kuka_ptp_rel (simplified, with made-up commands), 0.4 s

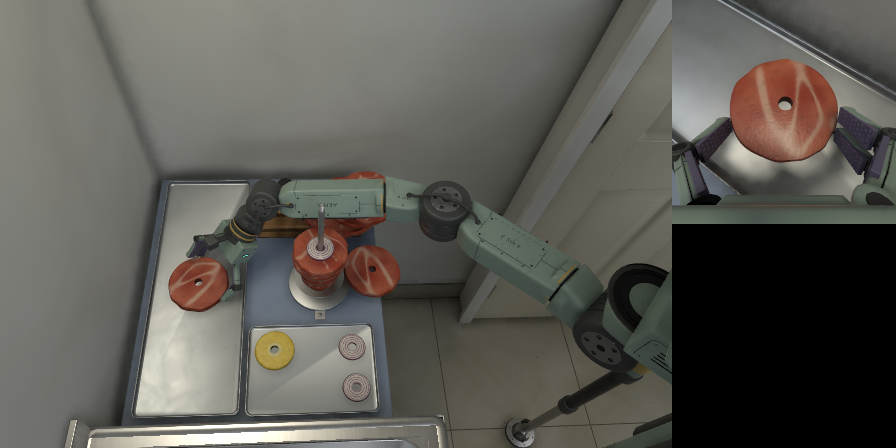R joints 7 87 -96 46 -61 52 -51, 929 343 17, 18 62 -77, 98 -21 6, 120. Torso joints 611. Base. Camera 388 591 1089, 33 -43 -84, -75 -66 4

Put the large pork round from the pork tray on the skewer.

PTP_REL {A1 -0.05, A2 -0.03, A3 0.02, A4 -0.12, A5 0.03, A6 0.07, A7 -0.08}
GRIP(110.0)
